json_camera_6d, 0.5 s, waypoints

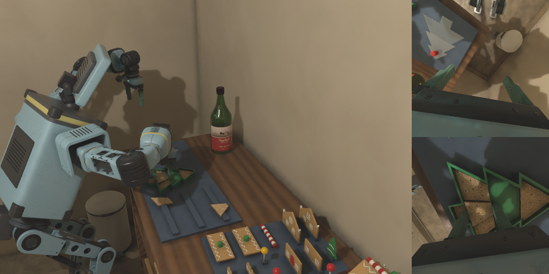R -186 167 1553, -4 91 42, 94 -11 33, 53. L -351 -183 1815, 4 90 43, -65 -31 69, 110. Base. Camera 855, -3 -90 -43
{"right": {"position": [-0.186, 0.167, 1.553], "rotation": [-0.344, -0.409, 0.845, 0.938, -0.113, 0.327], "gripper": 0.053}, "left": {"position": [-0.351, -0.183, 1.815], "rotation": [-0.759, 0.307, -0.575, -0.650, -0.308, 0.694], "gripper": 0.110}, "base": [0.000, 0.000, 0.000]}

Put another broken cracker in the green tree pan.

{"right": {"position": [-0.186, 0.170, 1.555], "rotation": [-0.344, -0.413, 0.843, 0.939, -0.119, 0.324], "gripper": 0.068}, "left": {"position": [-0.351, -0.183, 1.815], "rotation": [-0.759, 0.307, -0.575, -0.650, -0.308, 0.694], "gripper": 0.110}, "base": [0.000, 0.000, 0.000]}
